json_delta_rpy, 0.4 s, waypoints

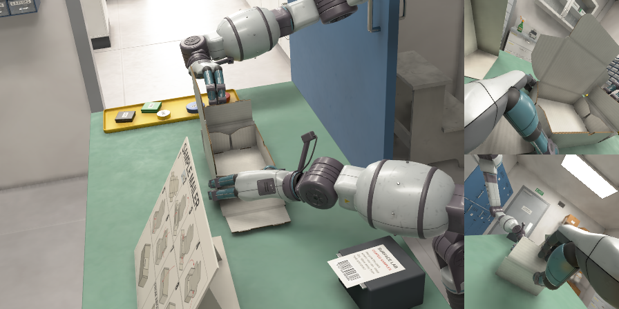R 631 -387 967, 12 70 -71, 11 70 71, 38, tips 22 29 153, 30 87 154, 5 88 155. L 656 -128 893, -9 -87 -48, -99 10 0, 119, tips 21 20 147, 30 -141 145, 6 -140 149. Base. Camera 1037 1036 1675, -25 -83 -50, -94 34 -9

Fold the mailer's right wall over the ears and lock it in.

{"right": {"position": {"x": 9.1, "y": 52.5, "z": -4.6}, "rotation": {"roll": -2.4, "pitch": 0.5, "yaw": 0.0}, "thumb": {"thumb_x": 0.2, "thumb_y": -0.5, "thumb_z": 0.2}, "index": {"index_x": -0.2, "index_y": -0.3, "index_z": 0.0}, "middle": {"middle_x": 1.0, "middle_y": -0.5, "middle_z": -0.3}}, "left": {"position": {"x": -0.3, "y": -0.7, "z": -1.0}, "rotation": {"roll": 0.3, "pitch": 0.4, "yaw": -0.2}, "thumb": {"thumb_x": 0.0, "thumb_y": -16.0, "thumb_z": 4.0}, "index": {"index_x": 0.2, "index_y": 6.6, "index_z": 2.7}, "middle": {"middle_x": -0.7, "middle_y": 15.1, "middle_z": 2.8}}, "base": {"forward": 0.0, "left": 0.1, "turn_left": 0.0}}
